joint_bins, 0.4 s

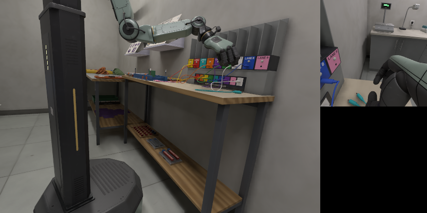R joints 46 13 91 -29 -68 85, 461 -506 975, 44 -23 -87, -48 -88 -1, 10, tips 22 36 129, 23 77 131, 8 52 90, -14 48 79. Torso joints 792. Base. Camera -312 -827 934, 69 69 -23, 72 -69 7

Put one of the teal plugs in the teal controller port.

137 147 64 116 168 155 22 128 128 128 128 128 128 128 128 128 128 128 128 128 128 128 128
